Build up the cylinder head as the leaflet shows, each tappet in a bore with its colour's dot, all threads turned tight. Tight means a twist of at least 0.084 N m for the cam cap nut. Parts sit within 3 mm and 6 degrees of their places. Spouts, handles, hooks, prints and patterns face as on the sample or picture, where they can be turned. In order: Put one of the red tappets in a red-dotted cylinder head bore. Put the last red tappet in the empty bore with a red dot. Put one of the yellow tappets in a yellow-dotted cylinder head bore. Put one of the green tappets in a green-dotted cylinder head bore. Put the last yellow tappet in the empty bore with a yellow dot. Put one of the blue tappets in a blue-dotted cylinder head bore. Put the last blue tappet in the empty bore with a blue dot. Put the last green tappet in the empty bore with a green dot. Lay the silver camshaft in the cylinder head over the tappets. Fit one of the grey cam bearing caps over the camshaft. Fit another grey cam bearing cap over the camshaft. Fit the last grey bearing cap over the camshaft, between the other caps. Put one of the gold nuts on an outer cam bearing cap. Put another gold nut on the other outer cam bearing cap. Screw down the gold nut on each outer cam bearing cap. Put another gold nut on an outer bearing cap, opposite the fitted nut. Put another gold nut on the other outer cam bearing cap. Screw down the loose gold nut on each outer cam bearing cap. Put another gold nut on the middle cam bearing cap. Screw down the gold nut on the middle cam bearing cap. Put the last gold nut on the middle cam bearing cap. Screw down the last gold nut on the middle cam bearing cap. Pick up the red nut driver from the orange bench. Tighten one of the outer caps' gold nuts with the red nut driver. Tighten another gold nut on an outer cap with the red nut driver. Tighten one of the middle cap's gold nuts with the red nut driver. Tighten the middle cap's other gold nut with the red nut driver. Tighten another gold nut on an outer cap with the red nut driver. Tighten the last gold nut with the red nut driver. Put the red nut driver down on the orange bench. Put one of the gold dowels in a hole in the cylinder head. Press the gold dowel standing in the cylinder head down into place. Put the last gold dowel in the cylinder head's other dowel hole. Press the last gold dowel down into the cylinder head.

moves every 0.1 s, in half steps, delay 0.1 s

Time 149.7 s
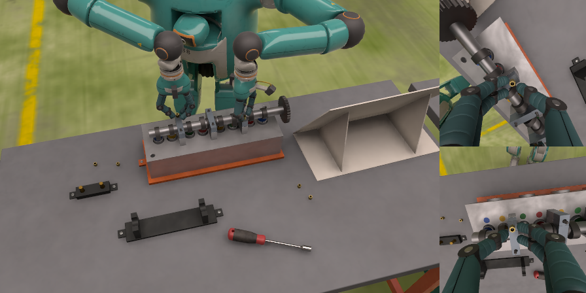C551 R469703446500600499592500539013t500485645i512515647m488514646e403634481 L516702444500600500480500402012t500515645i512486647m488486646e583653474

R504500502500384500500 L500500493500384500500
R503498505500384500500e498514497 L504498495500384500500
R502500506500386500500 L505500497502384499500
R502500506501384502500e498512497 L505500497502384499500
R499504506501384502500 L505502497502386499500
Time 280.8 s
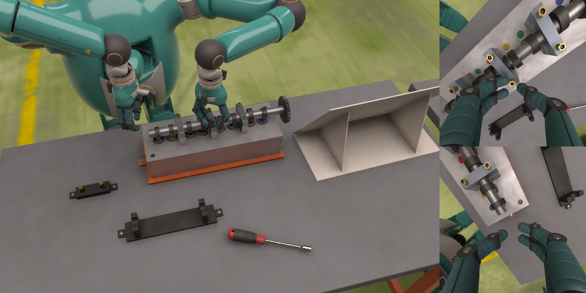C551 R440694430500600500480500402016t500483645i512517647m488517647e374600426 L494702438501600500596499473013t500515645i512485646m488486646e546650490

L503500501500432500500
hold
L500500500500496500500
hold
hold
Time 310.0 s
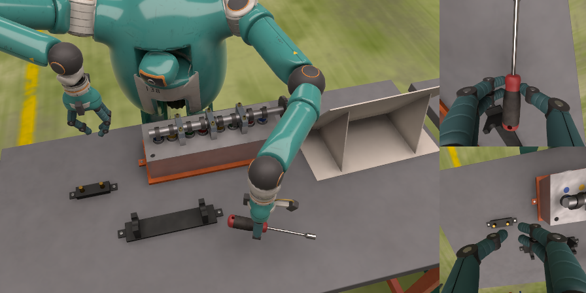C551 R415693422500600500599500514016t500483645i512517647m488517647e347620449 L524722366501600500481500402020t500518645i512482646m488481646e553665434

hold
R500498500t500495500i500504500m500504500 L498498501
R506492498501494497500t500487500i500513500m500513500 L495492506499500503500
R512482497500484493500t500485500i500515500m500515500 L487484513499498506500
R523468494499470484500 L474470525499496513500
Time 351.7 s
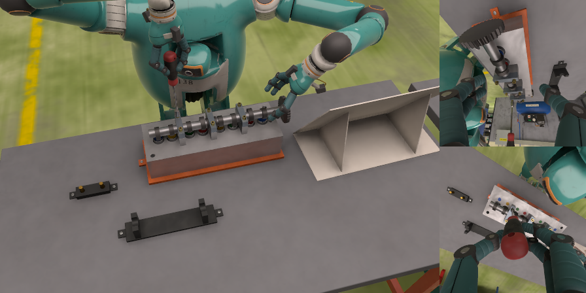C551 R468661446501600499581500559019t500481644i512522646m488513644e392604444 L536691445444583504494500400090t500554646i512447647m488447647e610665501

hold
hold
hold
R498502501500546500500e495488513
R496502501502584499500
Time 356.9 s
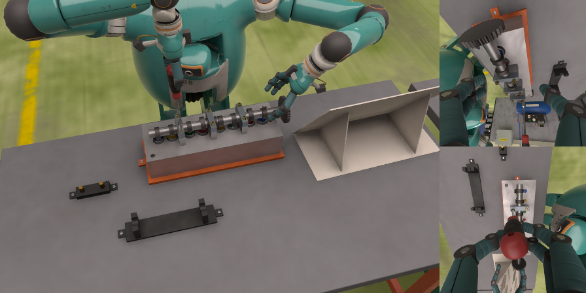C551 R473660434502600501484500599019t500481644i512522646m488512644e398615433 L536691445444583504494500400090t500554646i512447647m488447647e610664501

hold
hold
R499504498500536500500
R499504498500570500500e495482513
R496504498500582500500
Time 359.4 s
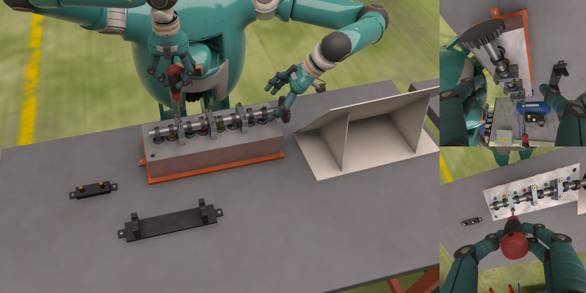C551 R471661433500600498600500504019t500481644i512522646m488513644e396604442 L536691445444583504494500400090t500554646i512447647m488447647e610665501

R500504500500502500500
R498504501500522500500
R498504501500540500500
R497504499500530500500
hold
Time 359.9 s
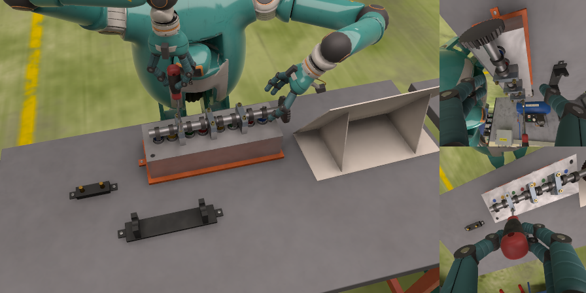C551 R470661433500600498599500486019t500481644i512522646m488513644e396603443 L536691445444583504494500400090t500554646i512447647m488447647e610664501

R500504500
hold
Lt500493500i500504500m500504500
R500504500500492500500 L500494500t500485500i500512500m500512500
R500502500500486500500 L500484500t500487500i500512500m500512500
R499498498500488500500 L500468500t500493500i500512500m500512500
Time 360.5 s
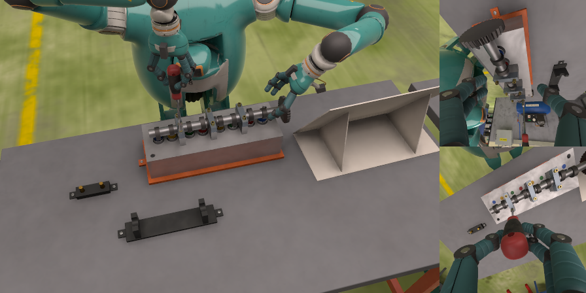C551 R471661433500600498599500488019t500481644i512522646m488513644e396604443 L536690445444583504494500400073t500544646i512454647m488454647e610664500

R499492498 L500454500i500512500m500512500
R500488500 L499444498t500498500i500505500m500505500
R501482502 L495440496498498501500t500496500i500505500m500505500
R503474501502498499500e501490509 L486444490498494504500t500495500m500503500
R503468501502494499500 L476450482499490506500t500495500
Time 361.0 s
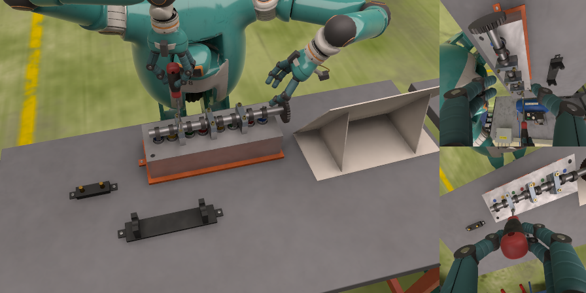C551 R471658433500600498600500492019t500481644i512522646m488512644e396603444 L535676444444583502495499400055t500538646i512466647m488466647e609658497

R508472497503482493500 L466456475500486507500t500498500
R517478496503466486500 L461460471500482510500t500492498i500507499m500507499
R524490493501450477500 L457464469499480513500t500496499i500503499m500503499
R530502494500438471500e479532480 L456464467497482514500t500499500i500499500m500499500
R533510492496434469500e478536479 L457466469499482513500t500502501
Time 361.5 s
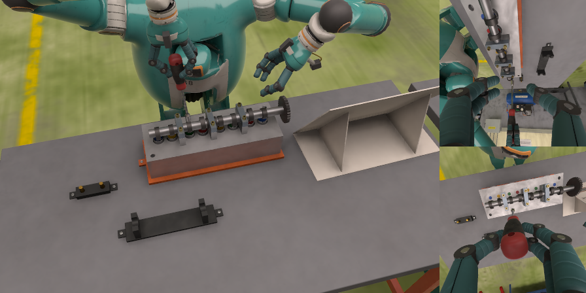C551 R475653432513599501597487522019t500481644i512522646m488512644e394607441 L525665437437577492511499401043t500531645i512471646m488471646e605656489

R535510491492432467500e480536477 L458468470498482511500
R536510492488430465500e481538479 L466472475500486510500
R536512492485432464500 L476480482500490507500
R536512492482434464500 L486490490499494506500
R536510492476436461500 L495492496
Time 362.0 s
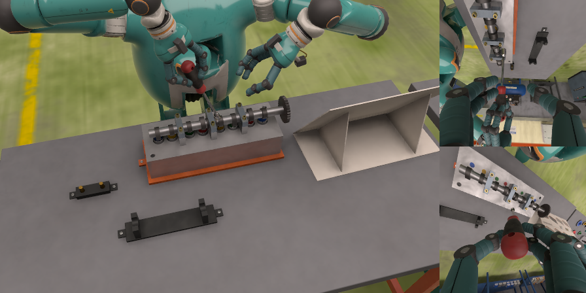C551 R486655430540591509557467575019t500481644i512522646m488512645e389618435 L516658430432572484523500403048t500533646i512468646m488468646e602654484

R536514492473438460500e482550481
R536512492470440460500e486548483 L500500500
R534510494467444459500e490550482
R533516492466448460500t500521491e491556480
R527512494470460467500e494546485
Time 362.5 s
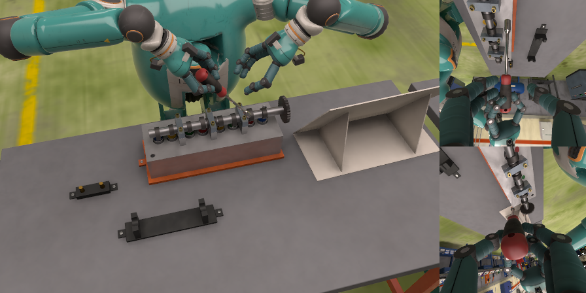C551 R496658428565575516496482598019t500481644i512522646m488513645e386632430 L515657430432571483524499403048t500533646i512468646m488468646e602654484

R519506496478472474500e496534491
R512502499487484485500
R506502498495492493500
R502500499498498497500
hold
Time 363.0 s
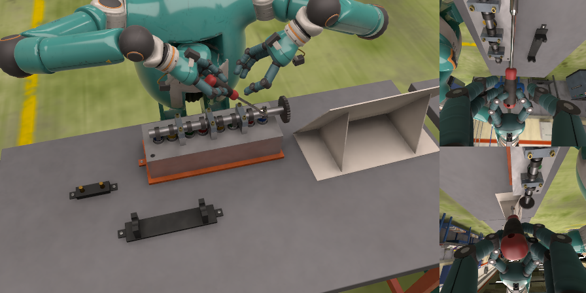C551 R500659427573566519476499597019t500481644i512522646m488512645e385637428 L515657430432571483523499403048t500533646i512468646m488468646e602654484

R498500501500500500500
hold
hold
L494504499502500496500
Rt500520491i500474488m500493497 L487506499502500492500
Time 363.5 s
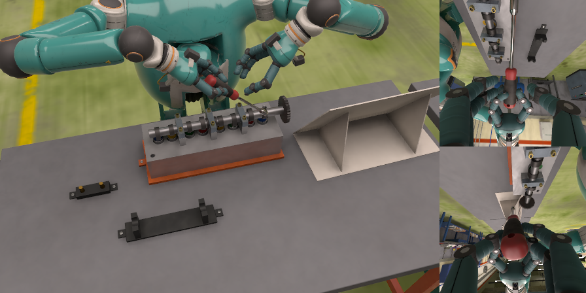C551 R500659428573566519476499597019t500481644i512522646m488512645e385637428 L515658430432572483523500403048t500533646i512468646m488468646e602653483

R500500500 L479512497501502487500
L471518496502502484500
L469524494502500489500
Rt500522491i500473488m500492497 L472526495501500494500
L481520496
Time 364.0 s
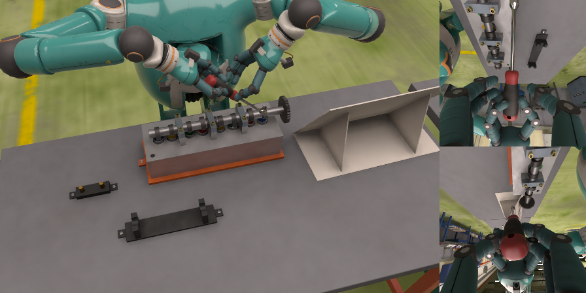C551 R500659427573566519476499597019t500481644i512522646m488512645e385637428 L508663429440578485523499403048t500533646i512468646m488468646e597652477

L487512499
hold
Rt500521491i500474489m500493497 L497502499
Rt500520491i500475489m500494497
Rt500519492m500494498
Ri500476490m500495498 Lt500496500i500504500m500504500
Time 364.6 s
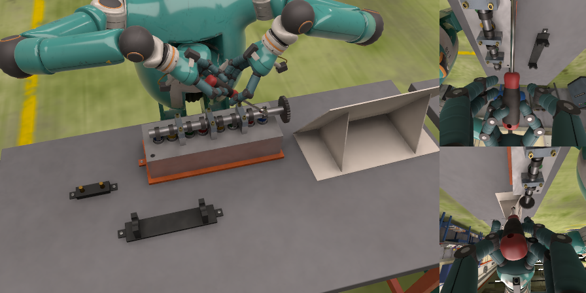C551 R500659428573566519476499597019t500481645i512522646m488512645e385637428 L506665428440578485523498403048t500533646i512468646m488468646e596652476

Lt500488500i500512500m500512500
Lt500488500
Lt500488500i500512500m500512500
Lt500498499i500501500m500501500
Lt500495497i500503498m500504498
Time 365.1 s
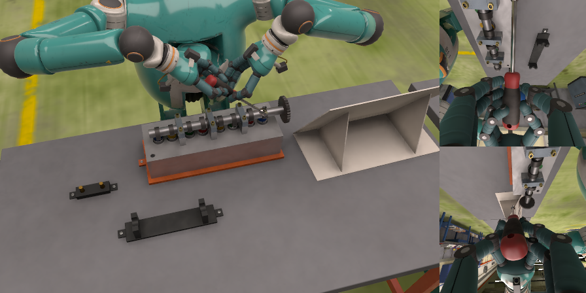C551 R500659427573566519476499597019t500481645i512521646m488513645e385637428 L506664428440578485522498403024t500520646i512480647m488479647e596652476

Lt500488494i500509496m500509496
Lt500483493i500513495m500514495
Lt500485494i500512496
Lt500485494i500513496m500514495
Lt500485494
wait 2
Rt500509497i500487496m500497499
Rt500499500i500499500m500499500
Rt500499500i500501500m500502500
Rt500498500i500503500m500503500
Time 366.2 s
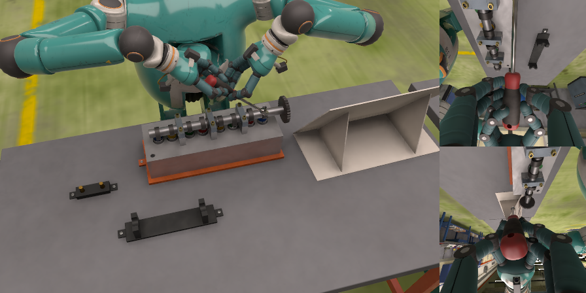C551 R500659428573566519476499597022t500479645i512523646m488513645e385637428 L506665428440578485523498403021t500518644i512481646m488480646e596652476

Rt500497500i500503500m500505500
Rt500492500i500508500m500514501
Rt500489500i500510500m500520501
Ri500506500m500519501
Rm500508500
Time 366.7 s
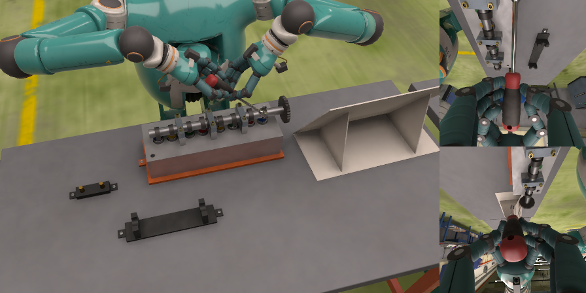C551 R500659428573566519476499597047t500468645i512533646m488532646e385637428 L506664428440578485523498403021t500518644i512481646m488480645e596652476

Rm500501500
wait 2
R497498499
R494492499
R485484496
R474474494
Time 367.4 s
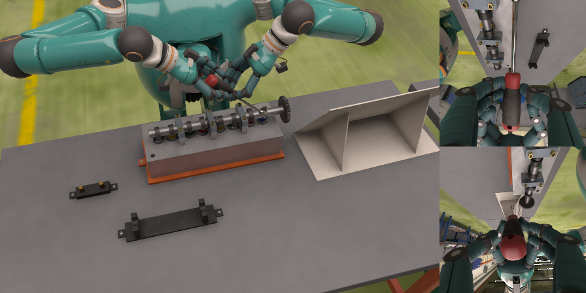C551 R499658427573566519476499597049t500467645i512533646m488533646e384637429 L506665428440578485523498403021t500518644i512481646m488480645e596652476

R466464492
R458460492
R453464491499500506500e475484520 L507500503501500497500
R450480491496500512500e479480519 L514504507501502494500
R446500491495500521500e482484517 L529510514499504488500
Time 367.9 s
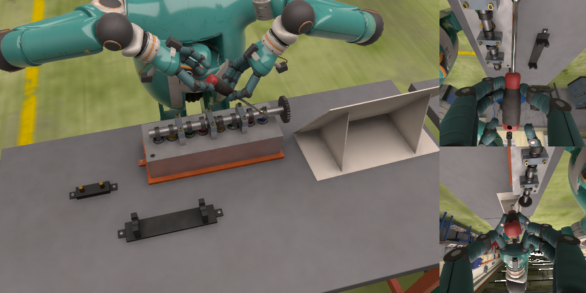C551 R488649425571568518476499597049t500467645i512533646m488533646e378634433 L507665429441579485522498403021t500518644i512481646m488480645e597652476

R440522490493500529500e489482515 L548518521502506482500
R437536490491500537500 L567522527502506474500
R436544491489500541500 L581530534503508469500
R436548491489500541500 L588530537502510467500
R436548491489500541500 L588530537505510468500
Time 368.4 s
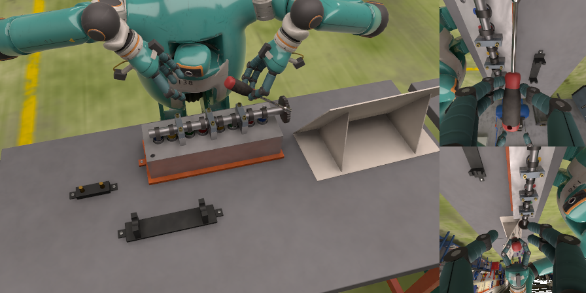C551 R471658422547587512476500597049t500467645i512533646m488533646e375630436 L524671436458590489516495401021t500518644i512481646m488480645e603649486

R433548490489500541500 L586532538505512468500
R433548490488500542500e501490504 L586532538506512467500
R438546491489500541500e504490502 L585532536506510467500
R447542493491500537500 L584530535507510468500
R459532494493500529500 L574526530505510472500
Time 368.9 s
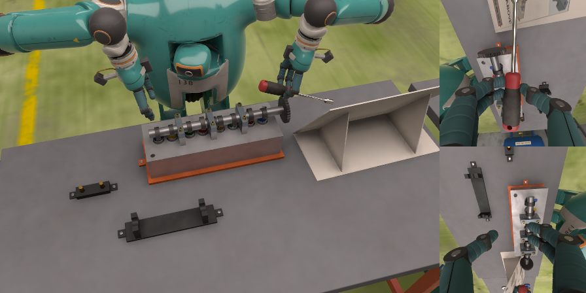C551 R453671420512599503476500597049t500467645i512533646m488533646e375629437 L549680446486599496504497400021t500518644i512481646m488480645e608647498

R472522495495500518500 L556522525504508478500
R484512498497500509500 L536514517504506485500
L518506509
L507502503501500497500
hold
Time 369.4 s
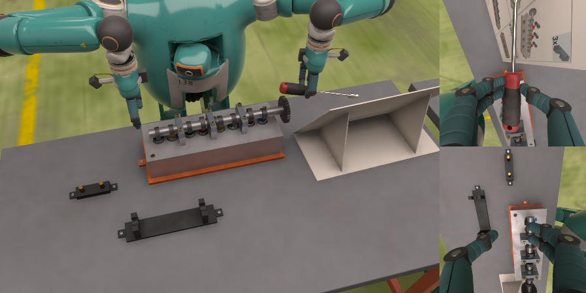C551 R447675419500600500476500597049t500467645i512533646m488533646e375629437 L560684451499600500498500400021t500518644i512481646m488480645e610647503

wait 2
L500500500
L502498499
L501494494
L500486490
L501472480e489476483
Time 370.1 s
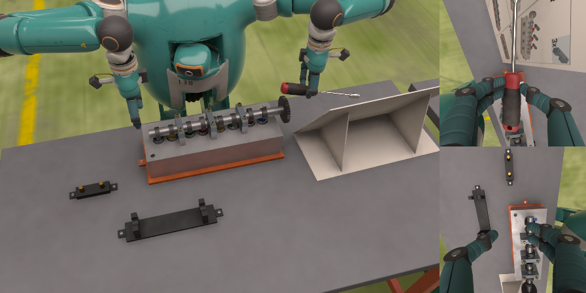C551 R447675419500600500476500597049t500467645i512533646m488533646e375629437 L561683450500600500499500400021t500518644i512481646m488480645e609647502

L502458467e486470476
L504450456e480466467
L505452451e476462465
L506458448e476464468
L505472453e478470471
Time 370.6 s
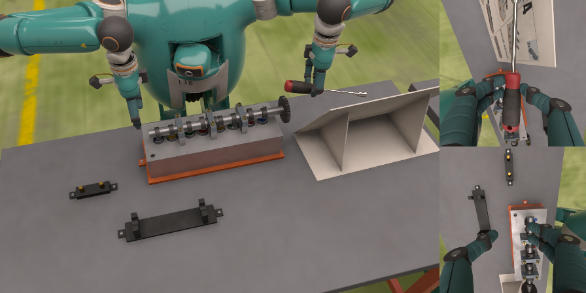C551 R447675419500600500476500597049t500467645i512533646m488533646e375629437 L561672439500600500499500400021t500518644i512481646m488480645e604638494

L504486463e484482477
L503494476499500498500e490490485
L502496489e494492495
hold
hold
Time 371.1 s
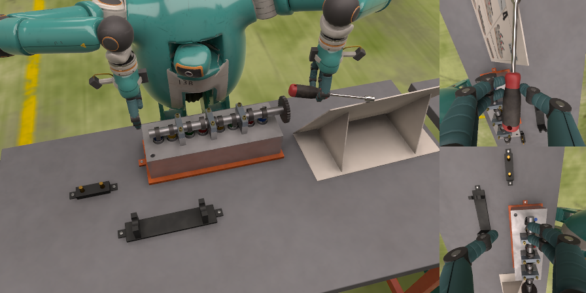C551 R447675419500600500476500597049t500467645i512533646m488533646e375629437 L562669432500600500499500400021t500518644i512481646m488480645e601634491

hold
B500499499
B502495494
L498498501 B504488484
B506480473
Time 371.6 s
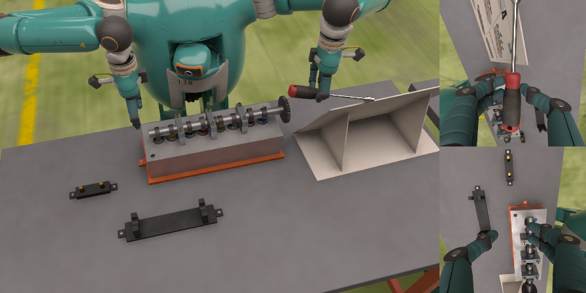C551 R445675419500600500477500597049t500467645i512533646m488533646e372629438 L560669431500600500498500400021t500518644i512481646m488480645e599635487

B508473465
B509470462
B509471463
B508476467
Lt500485494i500513495 B506482476
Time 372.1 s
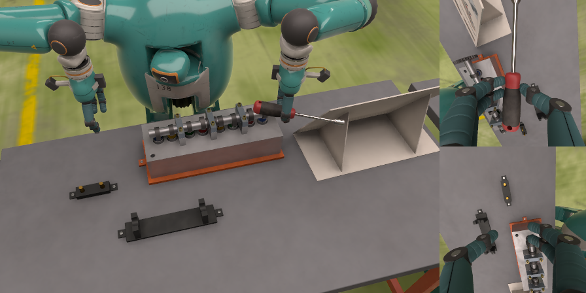C551 R418675416500600500490500600049t500467645i512533646m488533646e348629445 L533669413500600500484500401021t500518644i512481646m488480645e580635463

B503491488
hold
hold
hold
hold
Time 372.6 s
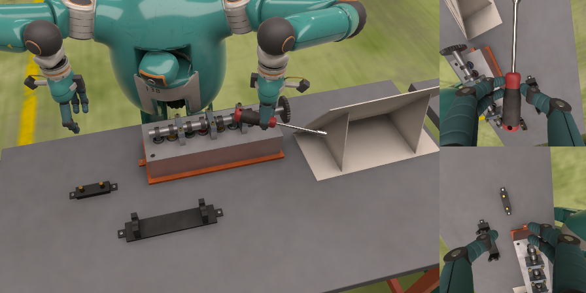C551 R412675416500600500494500600049t500467645i512533646m488533646e344629446 L528669409500600500481500402021t500519644i512481645m488480645e576635460

hold
hold
hold
L502502499
L498508494
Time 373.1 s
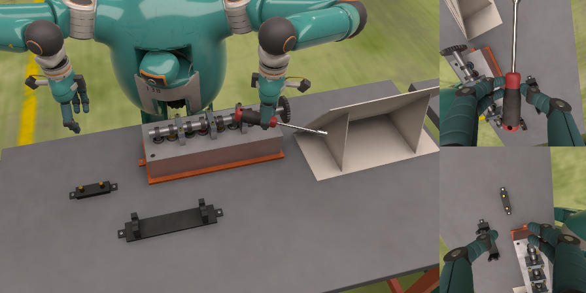C551 R412675416500600500494500600049t500467645i512533646m488533646e344629446 L528669409500600500481500402021t500519644i512481645m488480645e576635460

L498518487
L499536474
L497554461
L497570449
L496578445
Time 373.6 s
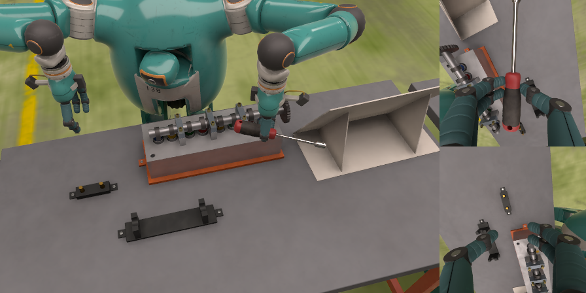C551 R412675416500600500494500600049t500467645i512533646m488533646e344629446 L527678402500600500481500402021t500519644i512481645m488480645e574640455

L497580442
L497580442
L497580442
L497580442
L494580441
